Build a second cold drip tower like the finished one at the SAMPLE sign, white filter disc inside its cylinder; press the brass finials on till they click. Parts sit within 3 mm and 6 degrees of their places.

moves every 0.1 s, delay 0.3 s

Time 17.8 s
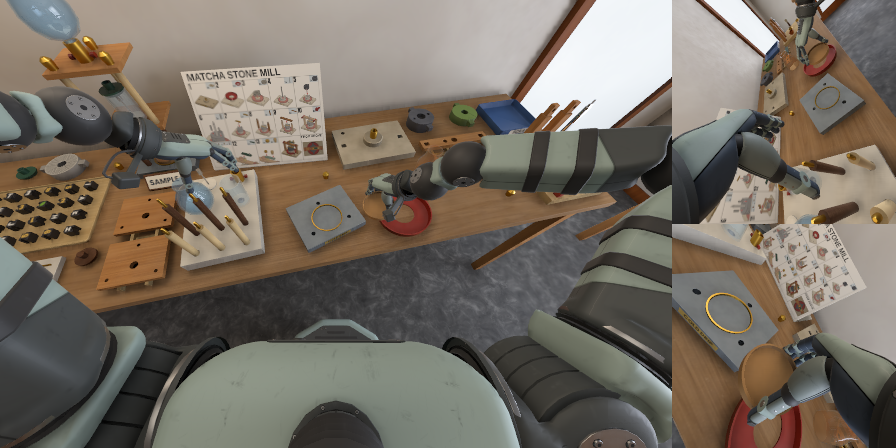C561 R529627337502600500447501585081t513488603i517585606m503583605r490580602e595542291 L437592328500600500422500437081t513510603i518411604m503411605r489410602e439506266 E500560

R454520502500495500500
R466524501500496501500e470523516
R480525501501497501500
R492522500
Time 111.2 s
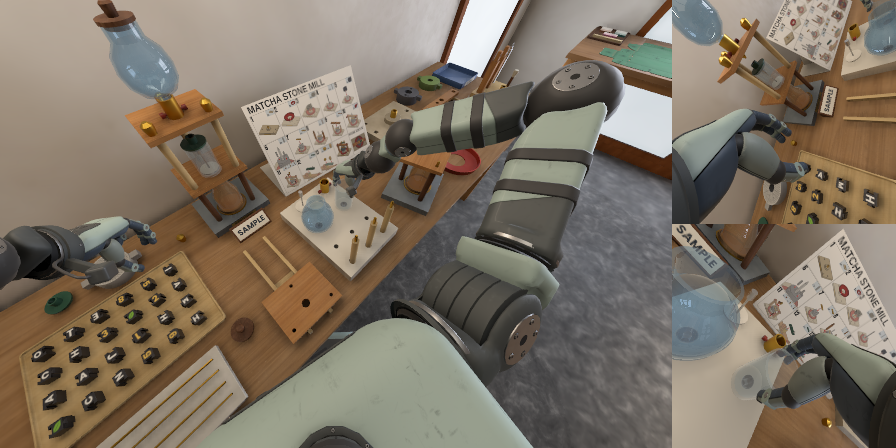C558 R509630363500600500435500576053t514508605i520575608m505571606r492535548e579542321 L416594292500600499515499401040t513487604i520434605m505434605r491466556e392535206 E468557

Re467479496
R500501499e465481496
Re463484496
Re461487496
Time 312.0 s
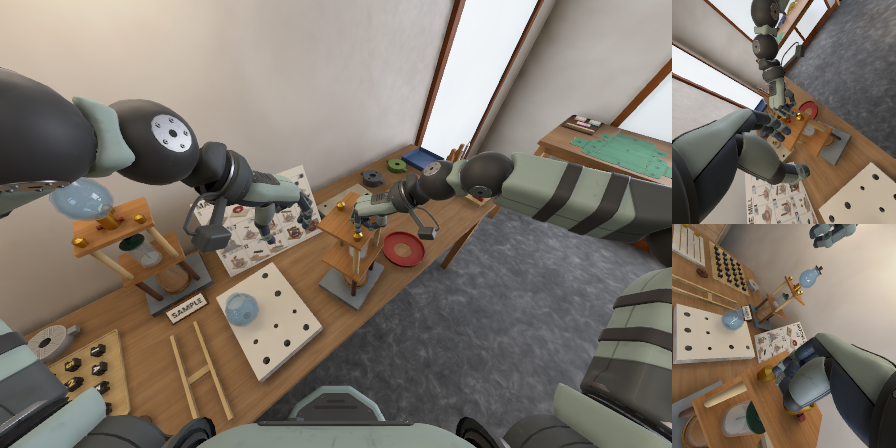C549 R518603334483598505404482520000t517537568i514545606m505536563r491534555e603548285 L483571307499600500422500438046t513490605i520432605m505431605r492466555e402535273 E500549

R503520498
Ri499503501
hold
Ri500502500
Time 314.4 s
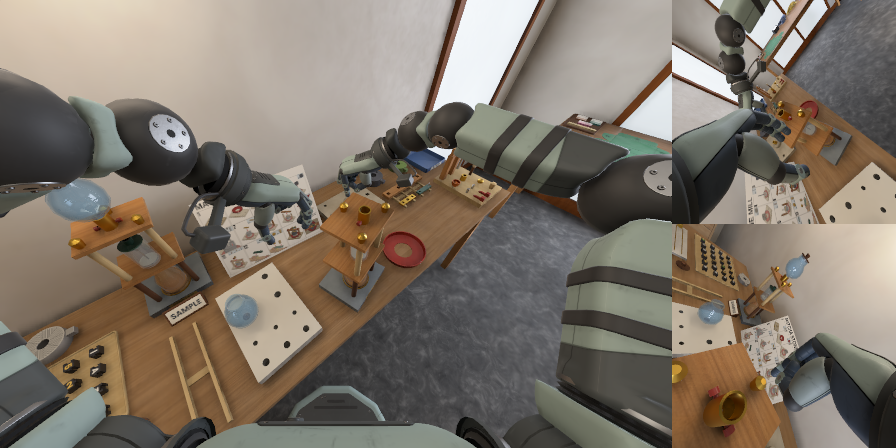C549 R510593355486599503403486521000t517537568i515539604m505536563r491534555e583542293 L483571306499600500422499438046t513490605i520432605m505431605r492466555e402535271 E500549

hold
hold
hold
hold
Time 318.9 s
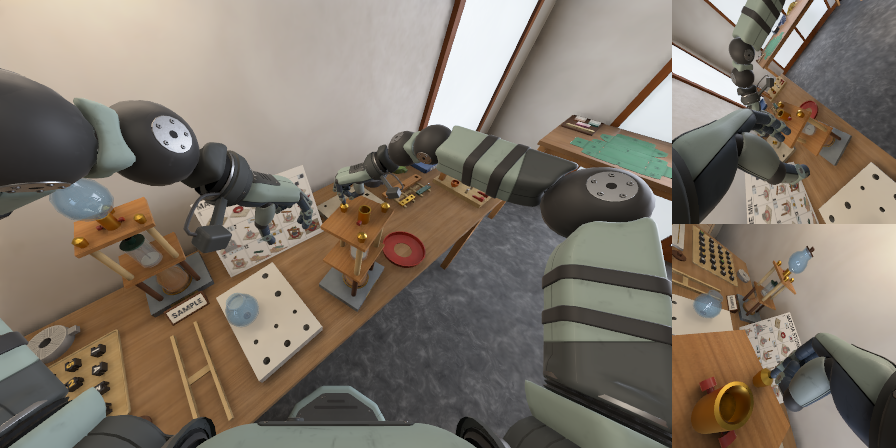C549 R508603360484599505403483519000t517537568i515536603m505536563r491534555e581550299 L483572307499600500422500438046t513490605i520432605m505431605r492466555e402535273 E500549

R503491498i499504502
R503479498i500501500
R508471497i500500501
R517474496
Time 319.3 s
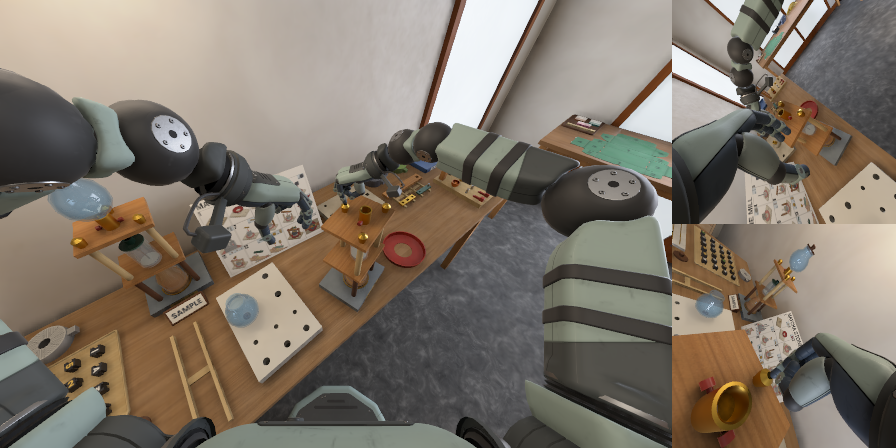C549 R509602359486599503403486520000t517537568i515538603m505536563r491534555e580548297 L483572306499600500422499438046t513490605i520432605m505431605r492466555e402535271 E500549

R530485497i500501501
R541495498i500501500
R547501499
R545503499
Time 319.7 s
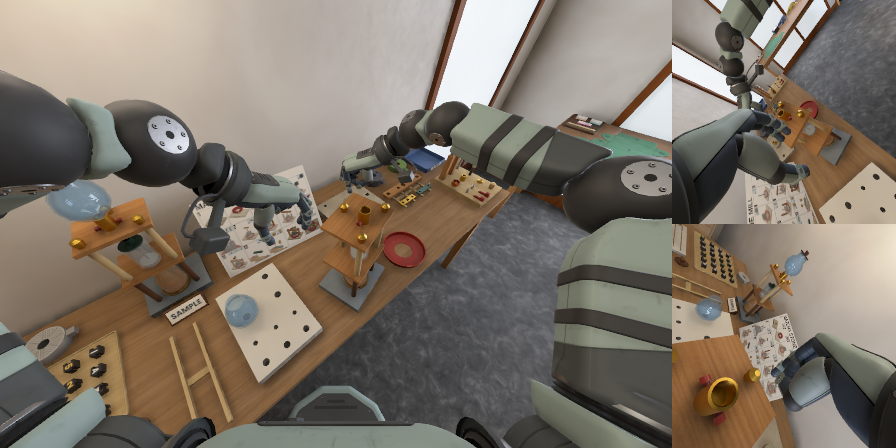C549 R514593358486599504403485520000t517537568i515539604m505536563r491534555e582544295 L483571306499600500422500438046t513490605i520432605m505431605r492466555e402535271 E500549

R534508498e516508495
R521512498i500501500
R510514498500500500500
R503513499i500501500
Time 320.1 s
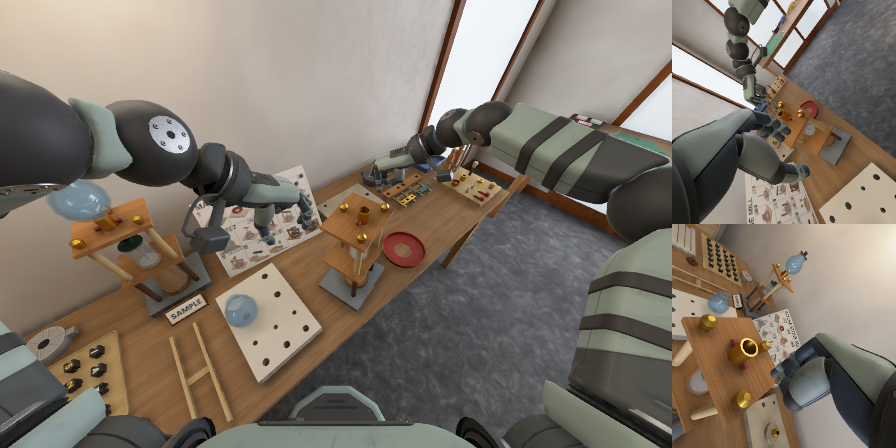C549 R532593358485599503403485520000t517537568i515538604m505536563r491534555e591543289 L483572306499600500422499438046t513490605i520432605m505431605r492466555e401535271 E500549

R499508499i500501500
R499503499
Ri500501500
hold
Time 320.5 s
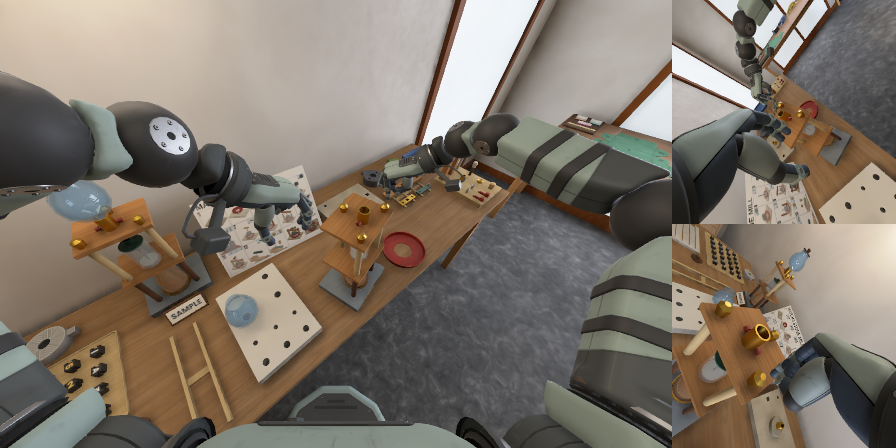C549 R536599358485599503403485520000t517536568i515537604m505536563r491534555e595547289 L483572306499600500422500438046t513490605i520432605m505431605r492466555e402535271 E500549

hold
Ri500501500
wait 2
R499504499
R498509500
R498510500
R499508499
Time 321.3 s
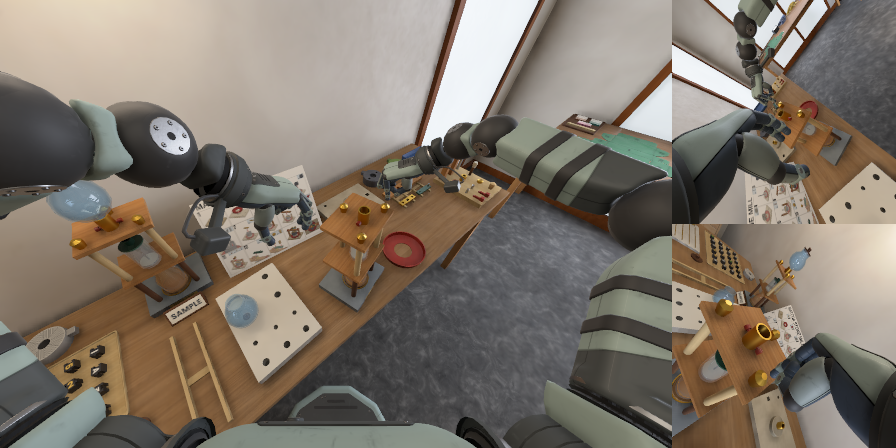C549 R536600358485599503403485520000t517536568i515537603m505536563r491534555e595547289 L483572306499600500422500438046t513490605i520432605m505431605r492466555e402535271 E500549

R500508498
R501509498
R501512499499501499500i499502501
R502515499i499503501
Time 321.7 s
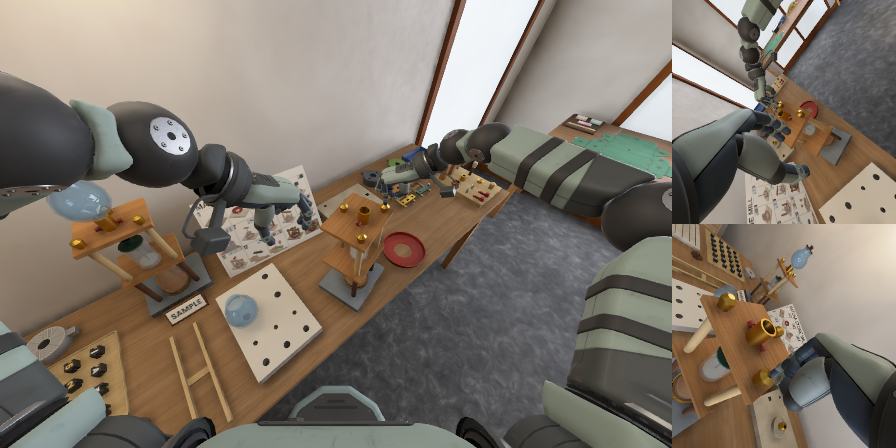C549 R535603358485599503403485520000t517536568i515536603m505536563r491534555e595549290 L483572306499600500422500438046t513490605i520432605m505431605r492466555e402535271 E500549

R502518499i499503501
R502520499i499504501
R502521499i499506502
hold
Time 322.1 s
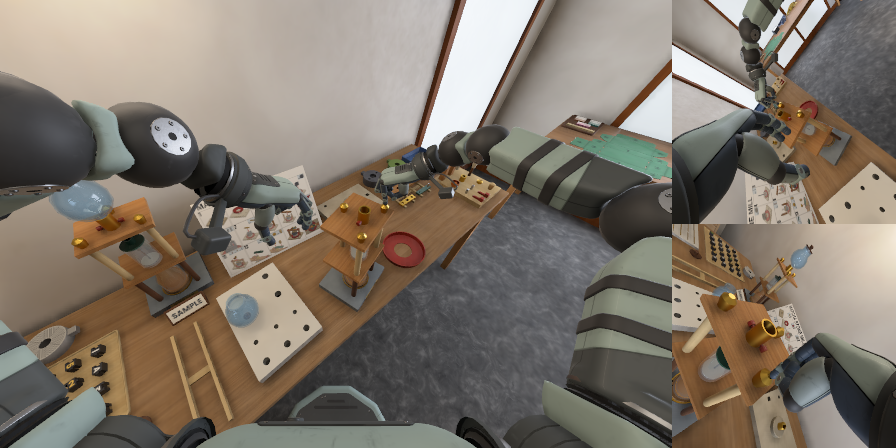C549 R535604359485599505403484520000t517536568i515535603m505536563r491534555e595549291 L483572307499600500422500438046t513490605i520432605m505431605r492466555e402535273 E500549

Ri498507503
Ri498508503
R503521499
R505521499i498510503
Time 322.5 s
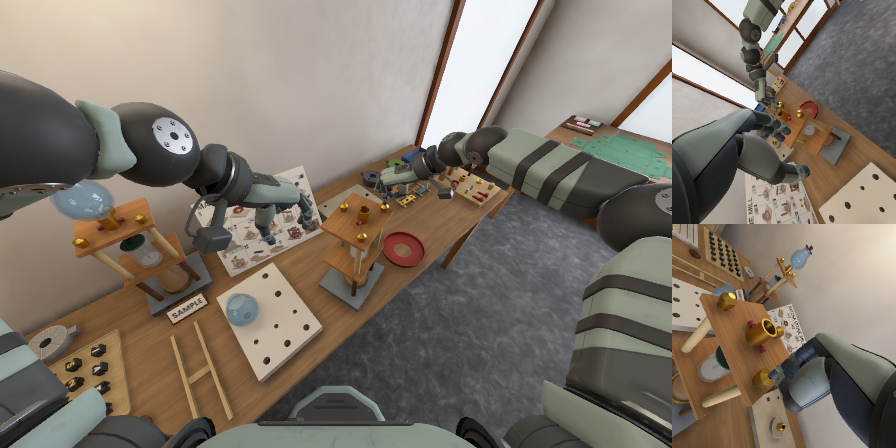C549 R535604360485599505403484520000t517536568i515535603m505536563r491534555e595550292 L483572307499600500422500438046t513490605i520432605m505431605r492466555e402535273 E500549

R506521498i498511503
R505521498i497513504
R502521497i497512503
hold
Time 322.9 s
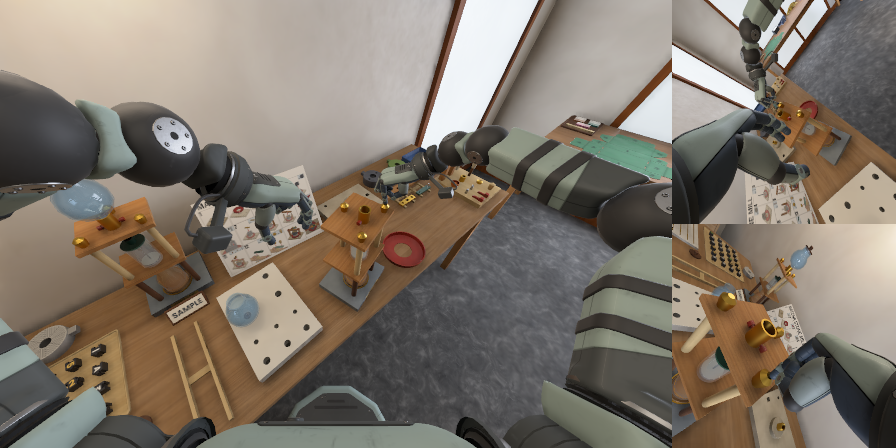C549 R536604360485599505403484520000t517536568i515537603m505536563r491534555e595550292 L483572307499600500422500438046t513490605i520432605m505431605r492466555e402535273 E500549

R500521498i498511503
R499521500i498510502
R499521501
R501522501
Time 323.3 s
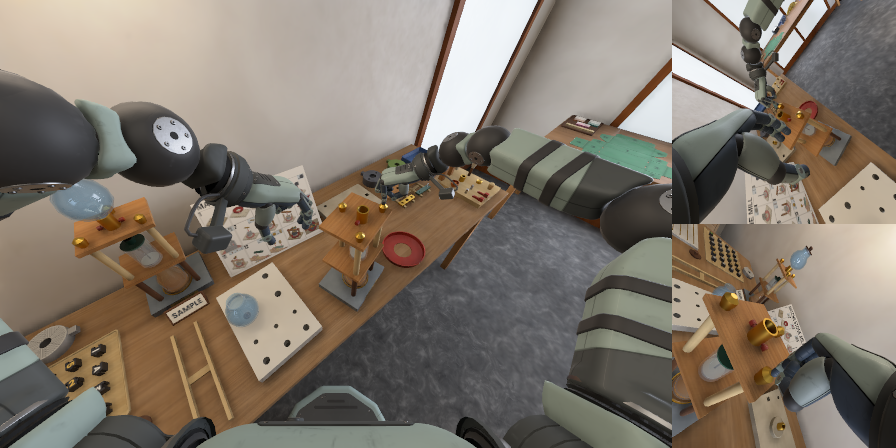C549 R535604359484599505403483520000t517537568i515540604m505536563r491534555e595550292 L483572307499600500422500438046t513490605i520432605m505431605r492466555e402535273 E500549

Ri497516504
R504521500i497513505
R505521500i496518506
R504521499i497512505
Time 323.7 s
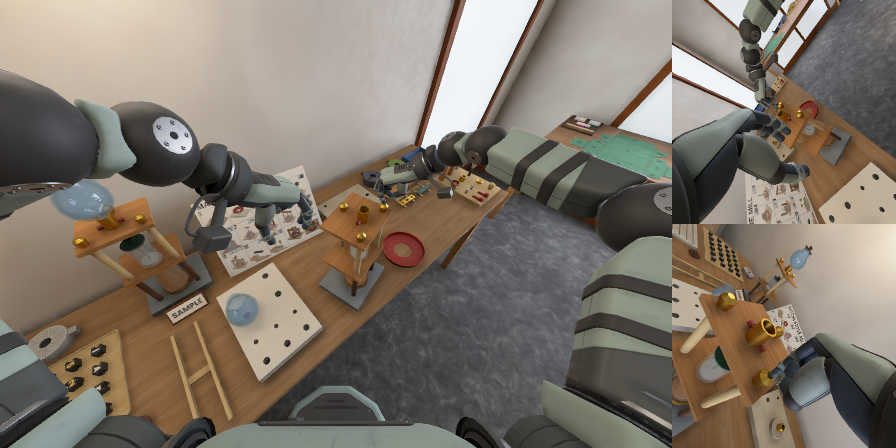C549 R535604360484599505403484520000t517537568i515537602m505536563r491534555e595550292 L483572307499600500422500438046t513490605i520432605m505431605r492466555e402535273 E500549

R503522498i498511503
hold
Ri498509503
Ri498510503
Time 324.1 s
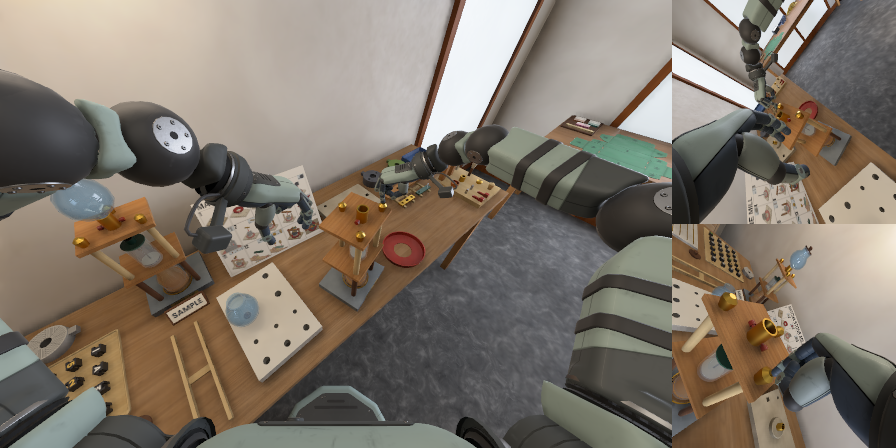C549 R535603360484599505403483520000t517537568i514540604m505536563r491534555e595550292 L483572307499600500422500438046t513490605i520432605m505431605r492466555e402535273 E500549

hold
hold
R502522499i498511502
R501521499
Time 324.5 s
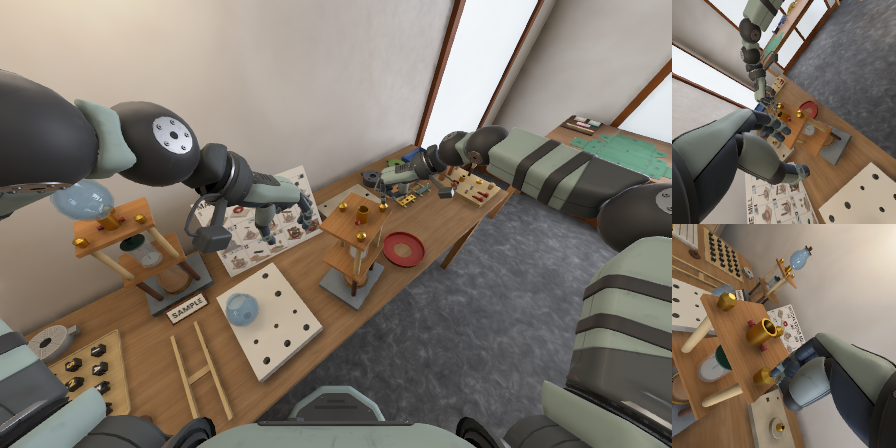C549 R535603360484599505403483520000t517537568i515540604m505536563r491534555e595550292 L483572307499600500422500438046t513490605i520432605m505431605r492466555e402535273 E500549

R501516499i498510502
R501509499i498509502
R500501499
R500494499i498508502
R500490498
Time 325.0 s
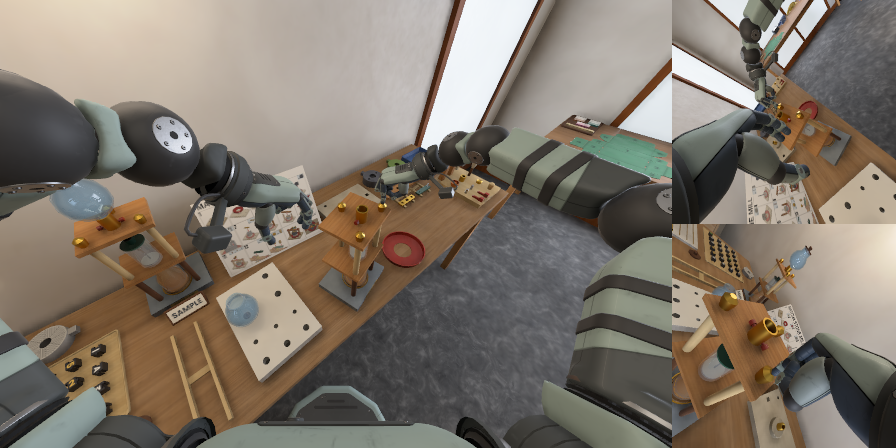C549 R536603360484599504403484520000t517537568i514542605m505536563r491534555e595549292 L483572307499600500422500438046t513490605i520432605m505431605r492466555e402535273 E500549

R499487497i500497499
Ri501493498
R500497497
hold
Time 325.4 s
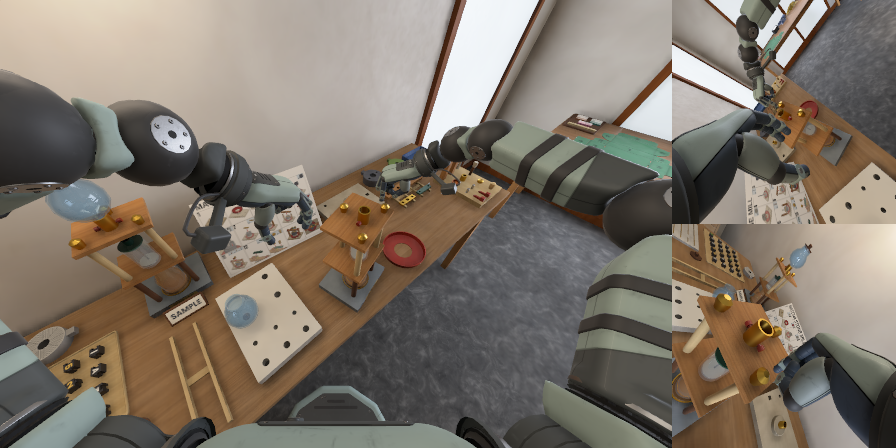C549 R536601358486599503403485521000t517537568i513549607m505536563r491534555e594547289 L483572306499600500422499438046t513490605i520432605m505431605r492466555e402535271 E500549

Ri501496499
hold
hold
Ri499500500
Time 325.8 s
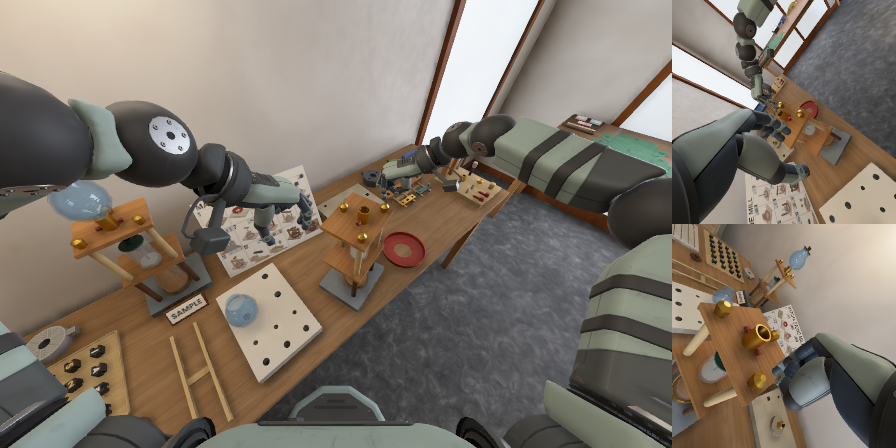C549 R536599358486599503403486521000t517537568i514542605m505536563r491534555e594546289 L483572306499600500422500438046t513490605i520432605m505431605r492466555e402535271 E500549

Ri500501500
R500498498i500501500 L499501499t500502500i500498500m500498500
R501493498500501500500 L496506500t500505500i500494500m500495500
R503488496500502499500i500499500 L491512501500499500500t500508500i500491500m500491500
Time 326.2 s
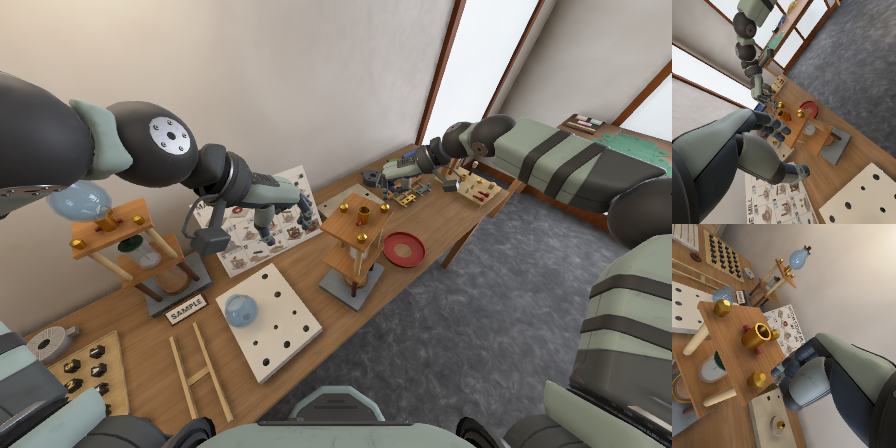C549 R536599358486599503403486521000t517537568i514540604m505536563r491534555e594546289 L483572306499600500422499438046t513490605i520432605m505431605r492466555e402535271 E500549

R510484488500504499500i500498500 L484521502500498500500t500510500i500489500m500489500
R518483480499507498500i500499500 L479528504500498500500t500509500i500492500m500491500
R527485472498510497500i500501500 L475534508500497500500
R533490468498512496500e529498469 L473538510500496500500
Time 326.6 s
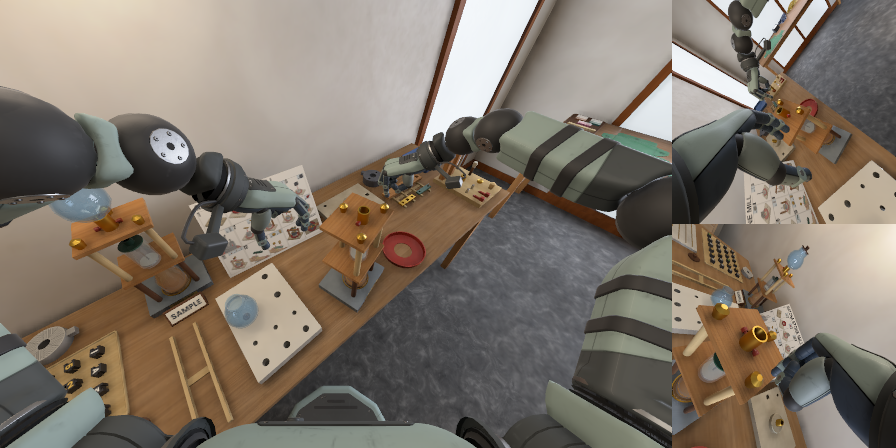C549 R538595356487599503404486524000t517537568i515540604m505536563r491534555e596544286 L480577307499600500422499437062t513497605i520423606m505423606r492466555e398538270 E500549

R536496467498514496500 L472541511500495500500i500499500
R535500468498515496500i500501501 L473541511500495500500
R531502469498515495500i500501500 L473541510500495500500
R527502470498514495500 L473542508500495500500
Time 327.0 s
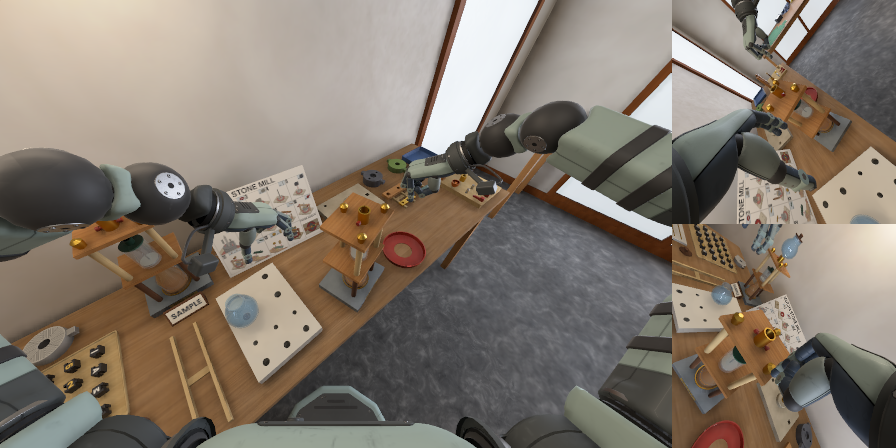C549 R549591346491600503408491538000t517537568i515538604m505536563r491534555e605542277 L470590311500600500425500434073t512503605i520418606m505418605r492466555e392546268 E500549

R522501473498511497500i499501501 L471543506500495500500
R518501478498508498500i500499500 L471543503501495500500
R513501484499505498500i499500500 L472542500501495500500
R509500490 L473542497500495500500
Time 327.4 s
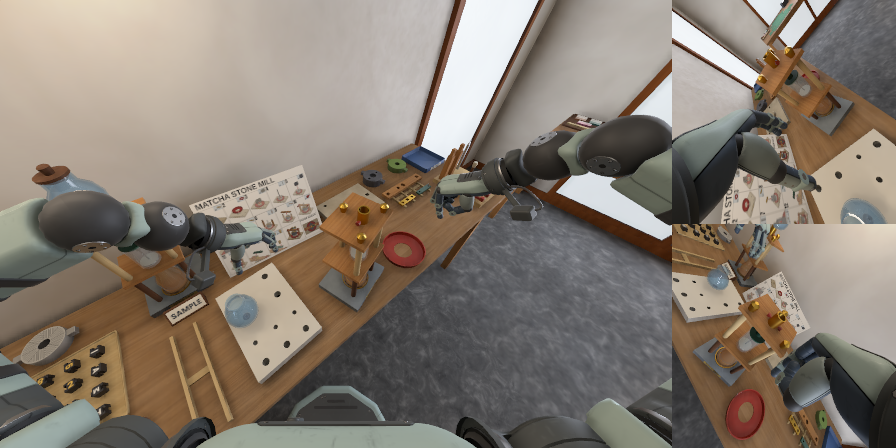C549 R562591333498600501418497557000t517537568i515539604m505536563r491534555e616545262 L458609315500600499430499428073t512503605i520418606m505418605r492466555e384558264 E500549

R505500495500501499500i500502501 L473542494500495500500
Ri500501500 L473542492500495500500
Ri500501500 L473540491500495500500
Ri500501500 L475537491500496500500
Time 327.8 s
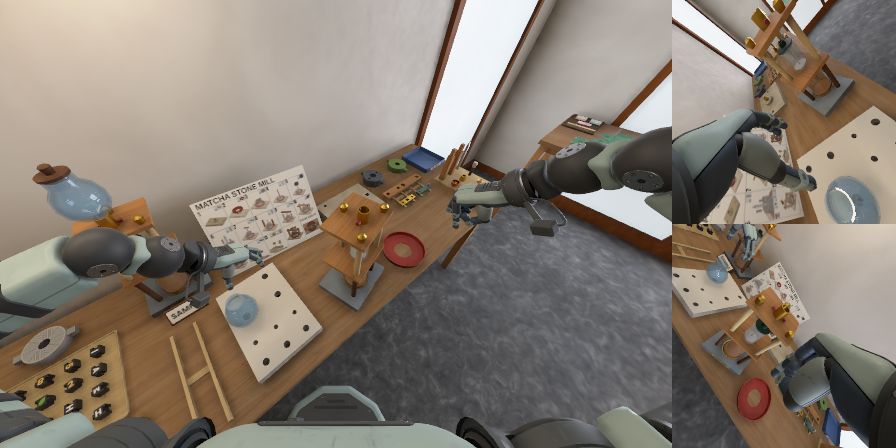C549 R567592327499600500421499562000t517537568i515538604m505536563r491534555e621548256 L446627316500600500436500423073t512503605i520418606m505418605r492466555e379569255 E500549

Ri500500501 L480532493501497500500
Ri500499500 L484526496
Ri500499500 L489518498500499500500
Ri499500500 L493512499500499500500
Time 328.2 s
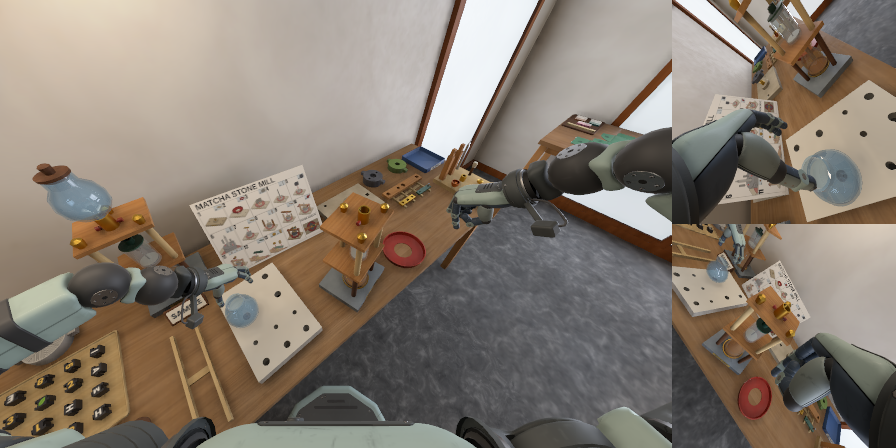C549 R568592327500600500422500562000t517537568i515540604m505536563r491534555e621548255 L435644312500600499441500419073t512503605i520418606m505418605r492466555e376576244 E500549

Ri500501500 L497506499
hold
R500499498 L500499499
Ri500500501
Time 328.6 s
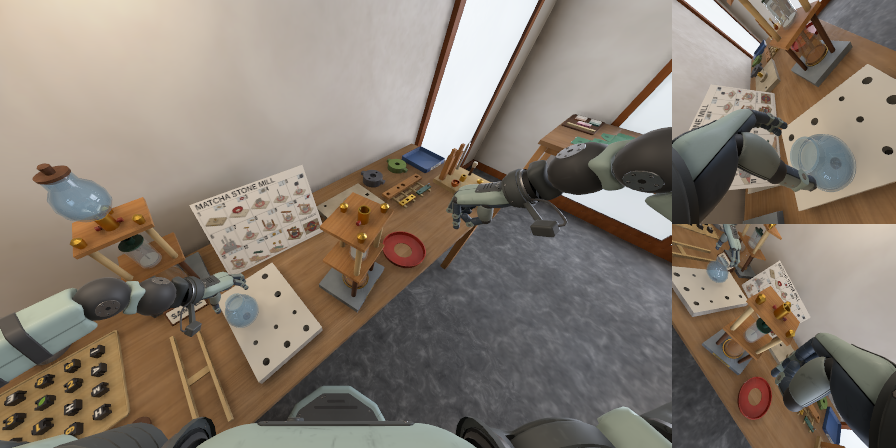C549 R568592327500600500422500562000t517537568i515540604m505536563r491534555e621548255 L431651312500600500443500418073t512503605i520418606m505418605r492466555e376578241 E500549

hold
hold
hold
hold
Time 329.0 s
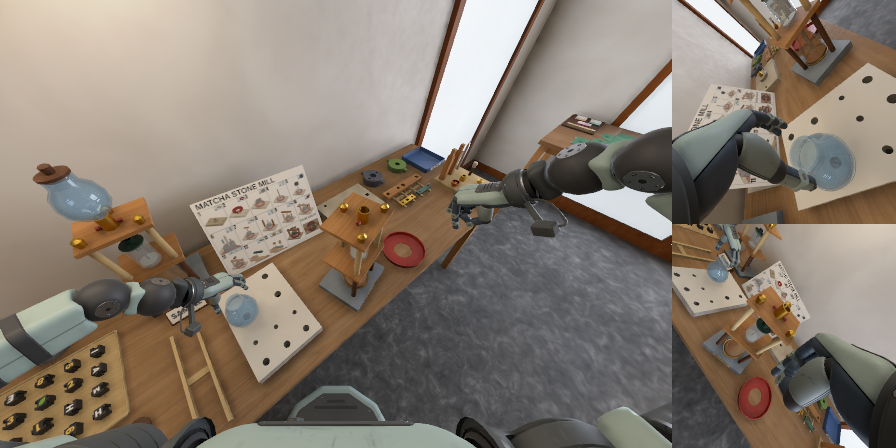C549 R567592327500600500422500562000t517537568i515541605m505536563r491534555e621548256 L431651312500600500443500418073t512503605i520418606m505418605r492466555e376578241 E500549

L500506499500500501500
L500513500
L500517500
L500517499
L500514499
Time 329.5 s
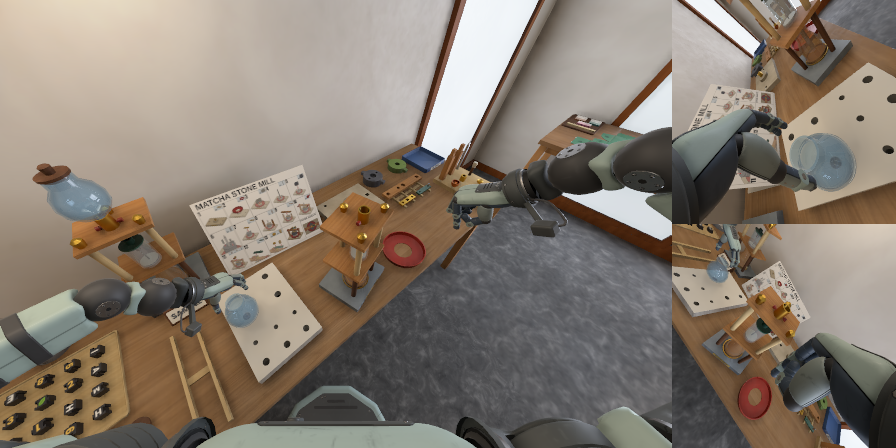C549 R567592327500600500422500562000t517537568i515539604m505536563r491534555e621548256 L431652312500600500443500418073t512503605i520418606m505418605r492466555e376578241 E500549

L500510499
L500505499
hold
hold
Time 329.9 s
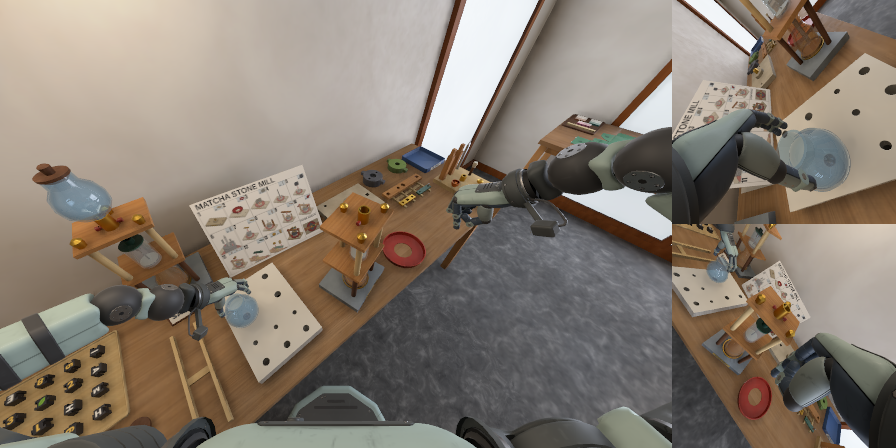C549 R567592327500600500422500562000t517537568i515539604m505536563r491534555e621548255 L431659312499600500443499418073t512503605i520418606m505418605r492466555e376579244 E500549

Li500501500m500501500
Lt500497500i500504500m500505500
hold
Lt500497500i500504500m500505500
Lt500497500i500504500m500505500
Lt500497500m500505500
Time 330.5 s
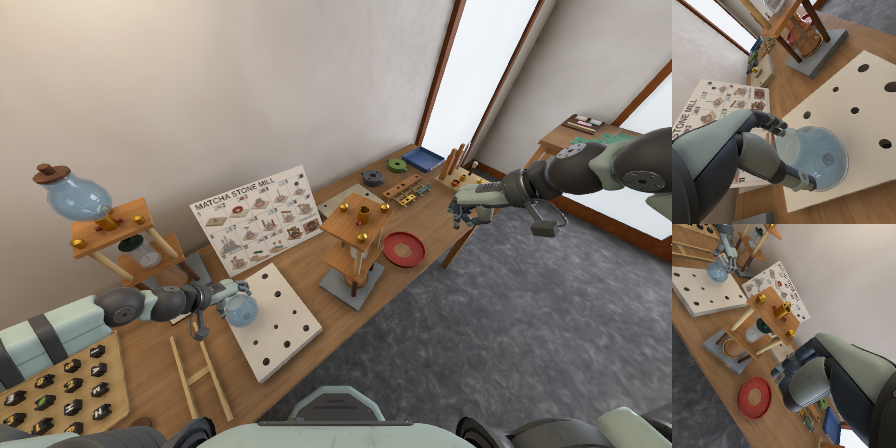C549 R567592327500600500422500562000t517537568i515539604m505536563r491534555e621548255 L431661312499600500443499418071t513503605i520419606m505419605r492466555e376579244 E500549

Li500504500m500505500
Lt500498500i500504500m500505500
Lt500497500m500505500
Li500504500m500505500
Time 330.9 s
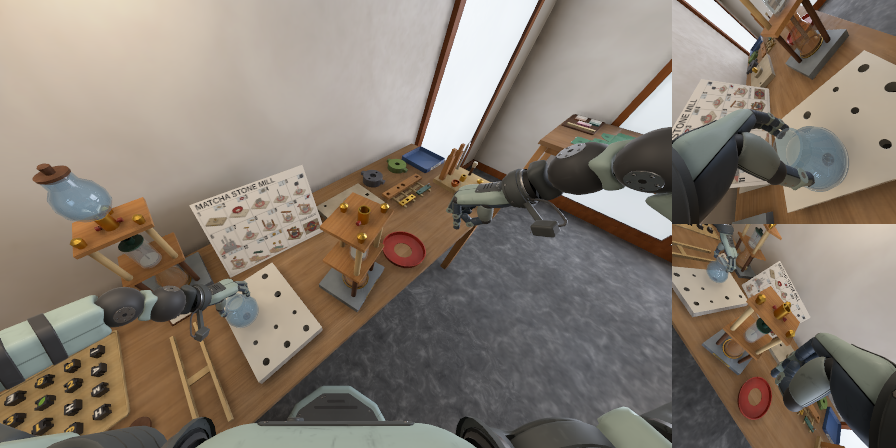C549 R567592327500600500422500562000t517537568i515539604m505536563r491534555e621548255 L431661312499600500443500418061t513499605i520424606m505426605r492466555e376579244 E500549

Li500504500m500505500
Lt500497500i500504500m500505500
Li500504500m500501500
Lt500502500i500505500
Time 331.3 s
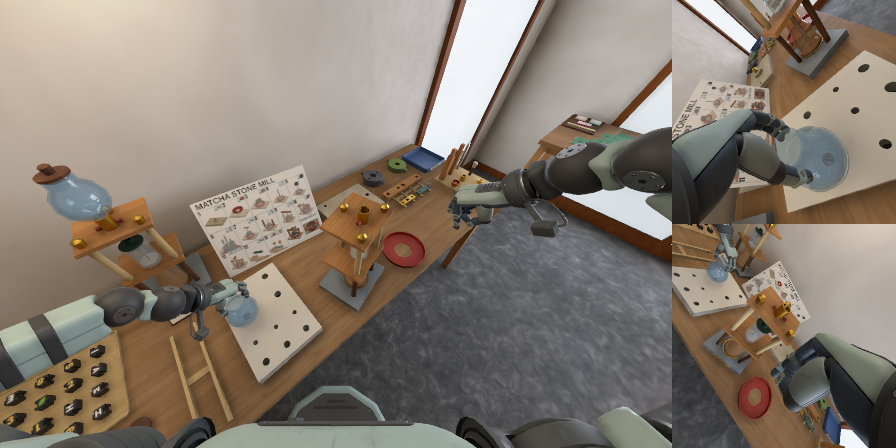C549 R567592327500600500422500562000t517537568i515539604m505536563r491534555e621548255 L431661312499600500443500418053t513496605i520428606m505431606r492466555e376579244 E500549

Li500505500
Lt500497500i500502500m500503499
Lt501486499i499504499m500507498r500500498
Lt501477497i499507498m500510497
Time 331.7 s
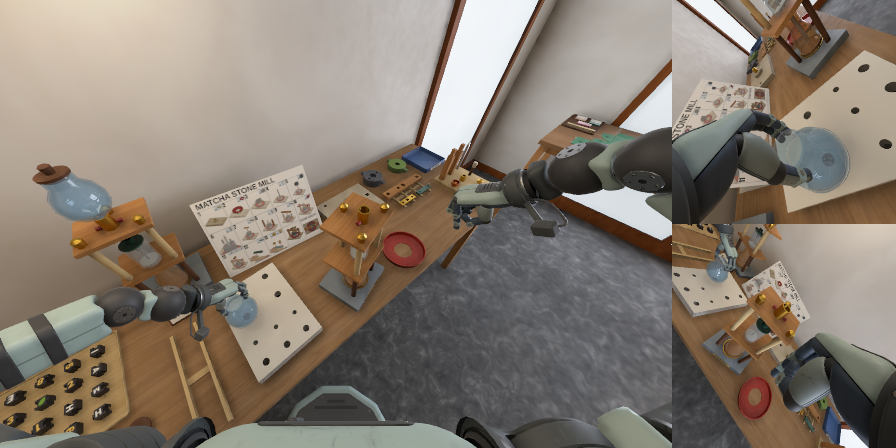C549 R567592327500600500422500562000t517537568i515539604m505536563r491534555e621548255 L431661312499600500443500418050t513496605i520433606m505433606r492466555e376579244 E500549

Lt501477497i499509498m500510497r500500497
Lt501478497i499512498m500512497
Lm500513497r500500498
Lr500500498
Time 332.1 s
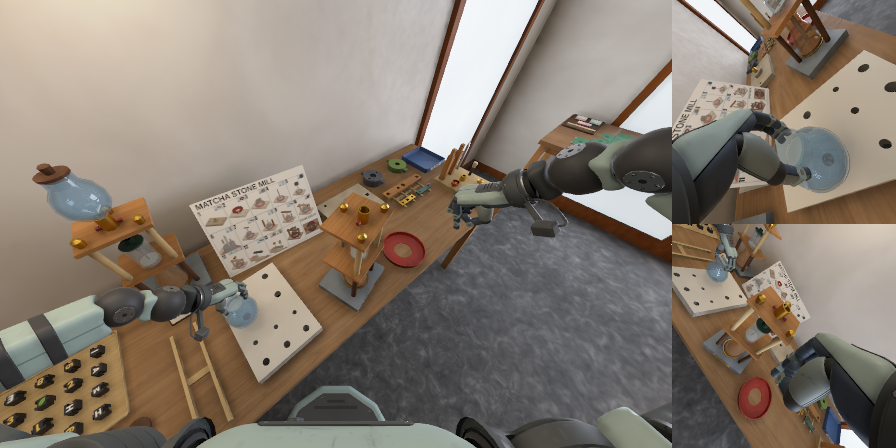C549 R567592327500600500422500562000t517537568i515539604m505536563r491534555e621548255 L431661312499600500443499418046t513493605i520434605m505435605r492466554e376579244 E500549

Lt501478497r500500498
L500498499
L500492499m500512497r500500498
L501484499
L501478499
L502473499r500499498
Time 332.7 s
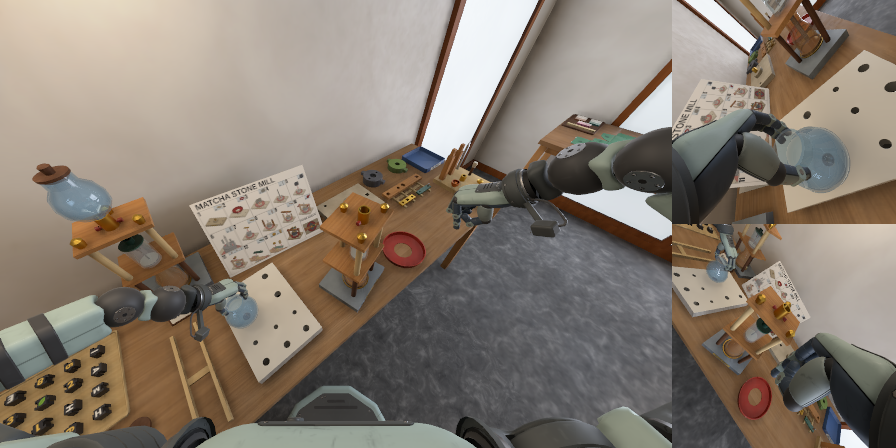C549 R567592327500600500422500562000t517537568i515539604m505536563r491534555e621548255 L431661312499600500443499418046t513493605i520435605m505435605r492466550e376579244 E500549

L507468501500501500500
L513463505500503500500
L521459509500504500500
L528456512500504500500r500499499e505488530
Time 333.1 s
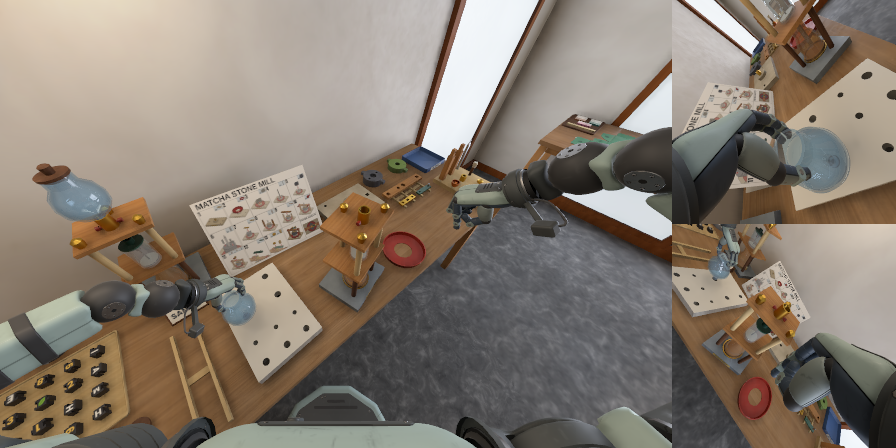C549 R567592327500600500422500562000t517537568i515539604m505536563r491534555e621548255 L431651312499600500443500418046t513493605i520435605m505435605r492465548e376578241 E500549

L530456512500504500500
L531456511499504500500
L531455510500503500500
L531456510500503500500
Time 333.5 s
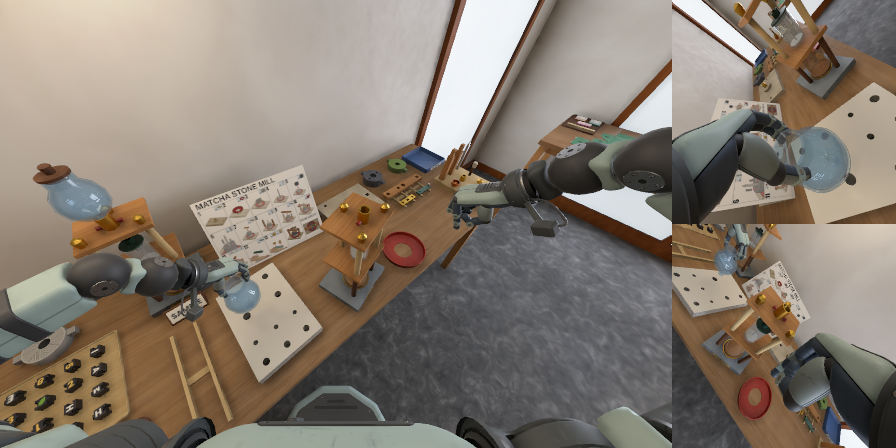C549 R567592327500600500422500562000t517537568i515539604m505536563r491534555e621548255 L441634317499600500438500422046t513493605i520435605m505435605r492464547e378573252 E500549

L532456510500504500500
L532456510500504500500
L532457510500504500500
L533457510500503500500e525473525
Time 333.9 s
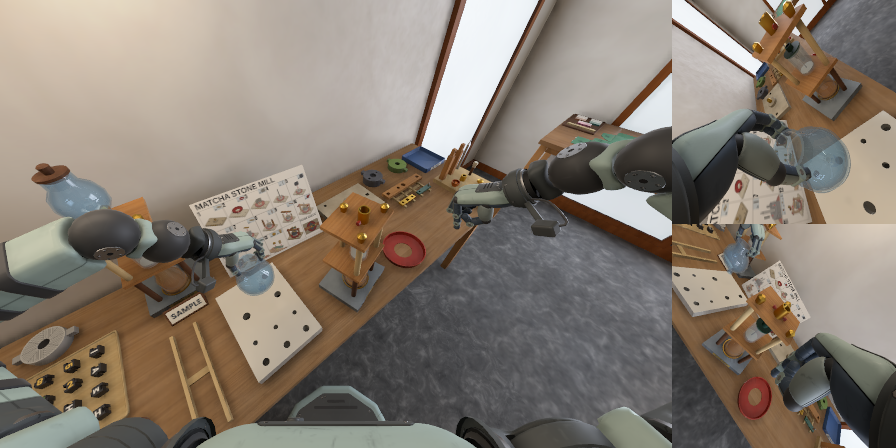C549 R567592327500600500422500562000t517537568i515539604m505536563r491534555e621548255 L452618321499600500435499424046t513493605i520435605m505435605r492464547e382565262 E500549

L534457510500503500500e527475524
L534458510501504500500
L534460510501504500500
L535461511500503500500
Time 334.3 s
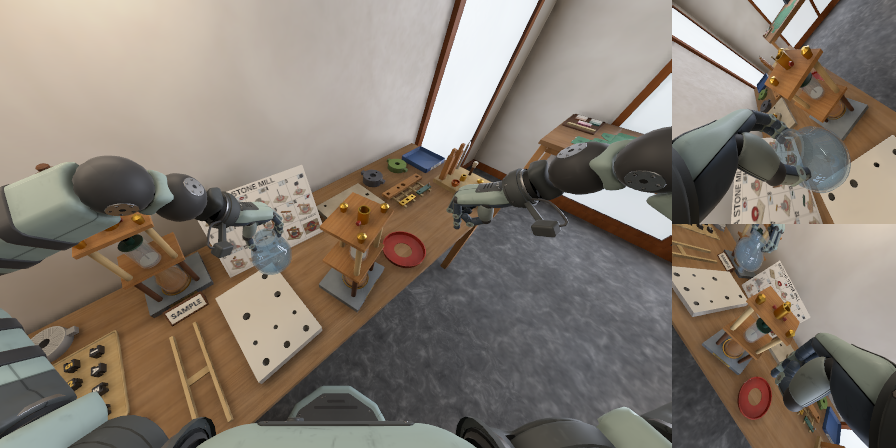C549 R567592327500600500422500562000t517537568i515539604m505536563r491534555e621548255 L468597326499600499430499428046t513493605i520435605m505435605r492464546e395550276 E500549

L536461512500503500500
L537462513501504500500
L538465513501504499500
L540468514500504499500
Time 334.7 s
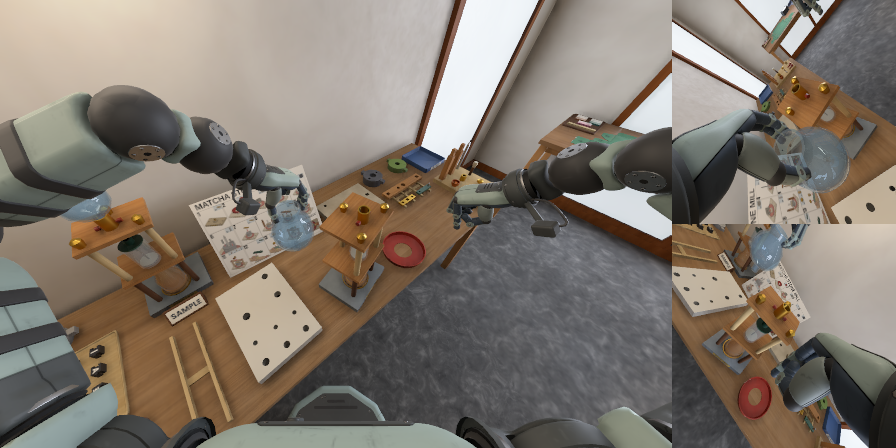C549 R567592327500600500422500562000t517537568i515539604m505536563r491534555e621548255 L481583331499600499427499432046t513493605i520435605m505435605r492464546e406541281 E500549

L541471516500504500500
L542474517501503500500
L541482517501503499500
L537490517501504499500
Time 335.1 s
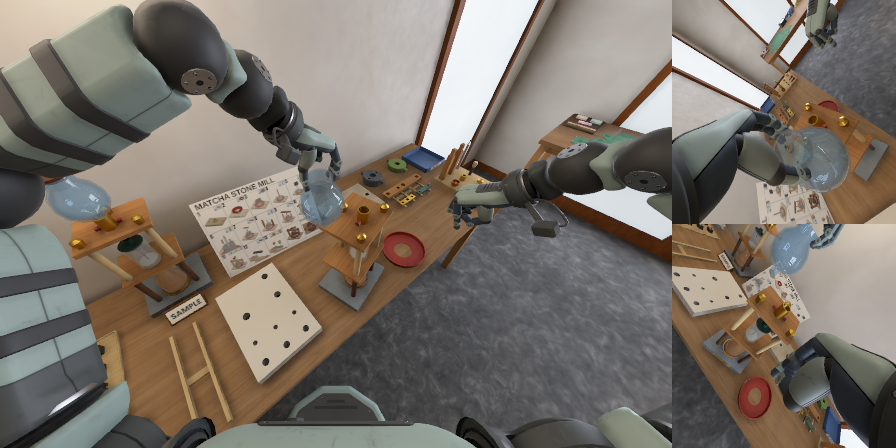C549 R567592327500600500422500562000t517537568i515539604m505536563r491534555e621548255 L500566338499600499422499437046t513493605i520435605m505435605r492464546e431528286 E500549

L528501514501503500500
L518509510501502500500e526510508
L507512504
L500511500
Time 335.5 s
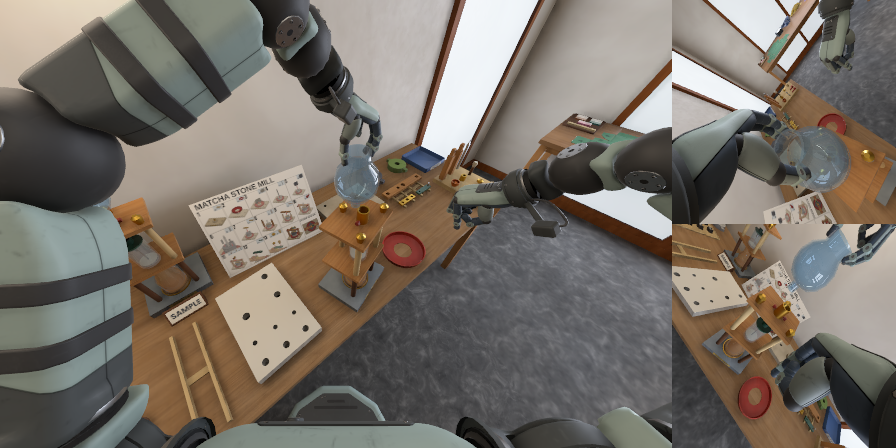C549 R567592327500600500422500562000t517537568i515539604m505536563r491534555e620548255 L516561345499600500419499441046t513493605i520435605m505435605r492464546e447526287 E500549

L498506498500500499500
hold
hold
hold
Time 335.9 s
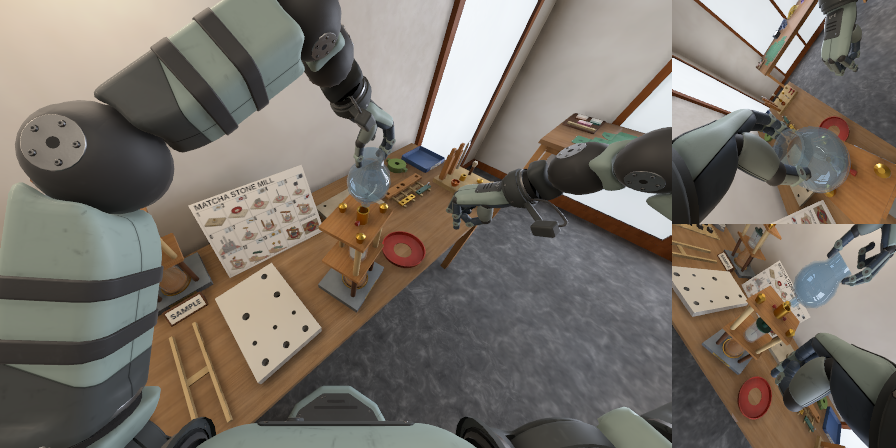C549 R567592327500600500422500562000t517537568i515539604m505536563r491534555e620548255 L521566348499600500418499442046t513493605i520435605m505435605r492464546e452529289 E500549

hold
hold
hold
hold
